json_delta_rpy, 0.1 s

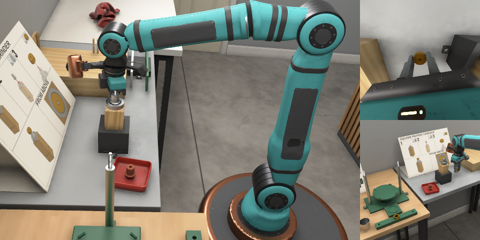R 626 -116 47, 0 0 -100, -20 98 0, 31. Camera 643 882 724, -19 -79 -58, -98 15 12

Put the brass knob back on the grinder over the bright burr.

{"arm": {"position": {"x": 1.1, "y": 2.0, "z": 17.4}, "rotation": {"roll": -0.5, "pitch": -0.1, "yaw": 10.6}, "grip": 0.00}}
